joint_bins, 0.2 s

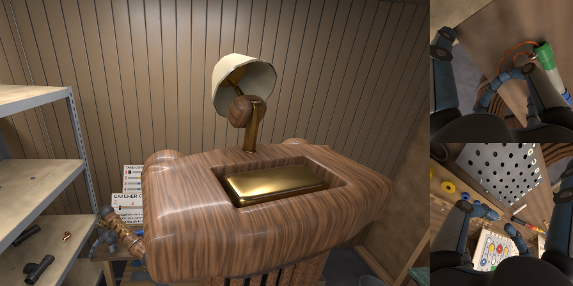R joints 98 47 -93 116 66 -97 -62, 499 -420 198, 6 30 -95, 18 93 31, 24, tips 0 -22 163, 144 0 159, 0 22 163, -146 0 158. L joints 21 14 13 87 -3 -101 151, 563 531 17, 0 0 -100, 100 8 0, 0, tips 0 7 164, 121 0 174, 0 -7 165, -122 0 174. Torso joints 562. Base. Camera -453 298 1127, 86 -33 -39, -33 -94 5

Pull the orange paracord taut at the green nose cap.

128 128 128 128 128 128 128 31 128 128 128 128 128 128 128 128 128 128 128 128 128 128 128 128 128 128 128 35 128 141 129 141 128 119 128 108 132 119 128 122 128 128 128 128
